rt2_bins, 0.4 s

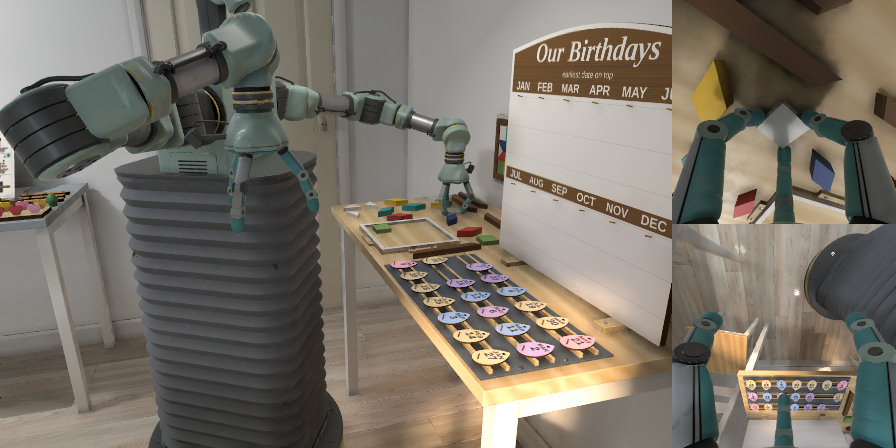R 275 -353 258, 0 0 -100, 0 100 0, 142, tips 0 -82 147, 71 41 147, -71 41 147. L 519 515 17, 0 0 -100, 100 -6 0, 50, tips 0 32 147, 29 -17 147, -29 -16 148. Base. Camera 604 -1030 468, -28 91 -31, 96 28 -4

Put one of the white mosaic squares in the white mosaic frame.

0 128 128 128 128 128 128 0 128 128 128 128 128 128 128 128 128 127 127 132 128 128 128 192 128 129 127 128 127 127 128 128 128 128 128 128
